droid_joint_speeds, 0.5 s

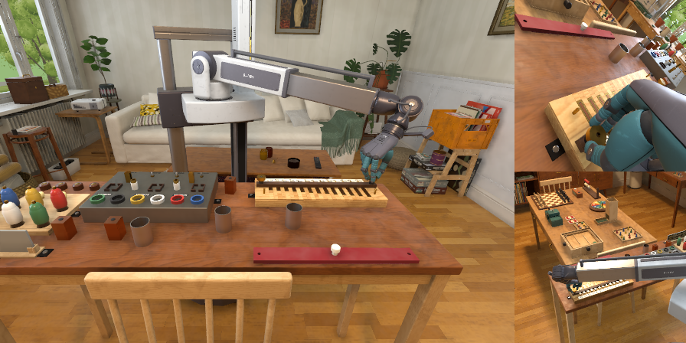R joints -42 83 269 -31 -103 122, 653 393 69, 0 0 -100, 14 -99 0, 18, tips 16 31 121, 24 62 123, 6 65 122, -8 29 65, -17 31 57. Torso joints 706. Base. Camera 1192 -207 426, -84 31 -44, 34 94 2

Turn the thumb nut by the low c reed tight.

[0.01, 0.00, 0.020, 0.07, -0.09, 0.18, 0.96, -0.003, -0.027, 0.012, 0.004, 0.015, 0.005, 0.000, 0.015, 0.006, 0.000, 0.000, 0.000, 0.000, 0.000, 0.000, 0.000, 0.000, 0.000, 0.000]
